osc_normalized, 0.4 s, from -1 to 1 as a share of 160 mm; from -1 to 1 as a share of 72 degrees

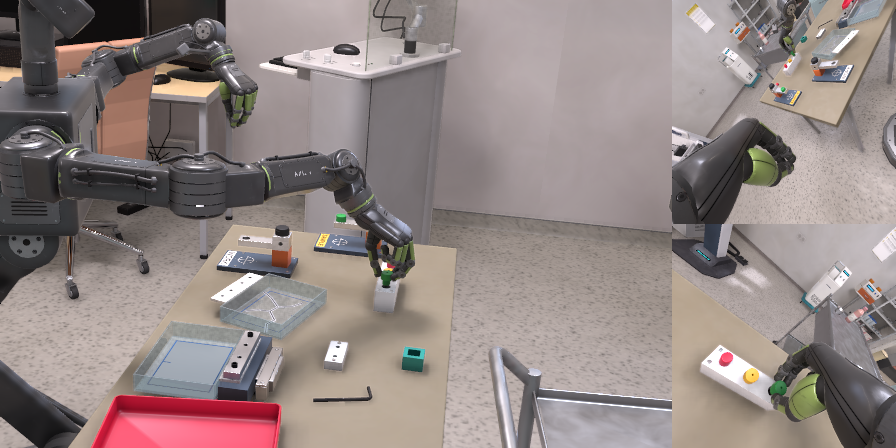R 678 -195 75, 0 0 -100, 97 -26 0, 15, tips 15 29 124, 24 58 125, 6 59 125, -10 40 63, -21 39 57. L 386 385 202, 0 0 -100, -70 71 0, 0, tips 15 -42 124, 24 -50 125, 6 -50 125, -10 -41 60, -21 -40 55. Base. Camera 391 -1674 759, 11 92 -37, 99 -10 5

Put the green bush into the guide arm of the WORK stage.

[-0.334, 0.236, 0.239, 0.000, -0.001, 0.006, 1.00, -0.001, 0.013, -0.003, -0.003, -0.007, -0.003, 0.001, -0.008, -0.003, 0.001, -0.001, -0.017, -0.003, -0.002, -0.015, -0.002, 0.001, 0.000, 0.000, 0.000, 0.000, 0.99, 0.000, 0.000, 0.000, 0.000, 0.000, 0.000, 0.000, 0.000, 0.000, 0.000, 0.000, 0.000, 0.000, 0.000, 0.000, 0.000, 0.000, 0.000]
